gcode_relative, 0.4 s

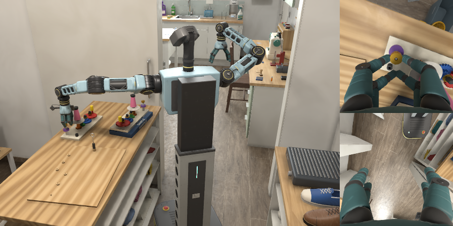R 392 -330 397, 0 0 -100, 0 100 0, 112, tips 19 -66 131, 19 66 131, -19 66 131, -19 -66 131. L 265 711 95, -1 -1 -100, 99 -15 -1, 18, tips 19 17 130, 19 -18 131, -19 -6 127, -19 6 127. Base. Camera -1524 480 979, 88 -21 -43, -23 -97 -1

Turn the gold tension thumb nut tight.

T2 G91 G1 X-11.0 Y11.5 Z0.0 A0.1 B-0.3 C-49.8 S3.7
